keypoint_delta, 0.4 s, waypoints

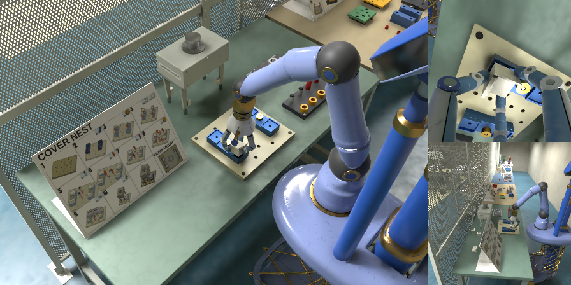R 85 1072 894, -2 100 -1, -70 -1 72, 44, tips 0 -26 146, 30 16 149, -26 17 148. Base. Camera 1146, 0 76 65, 100 0 0

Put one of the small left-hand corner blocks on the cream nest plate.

R503511500485501511507500490t500505499i491497498m511495496
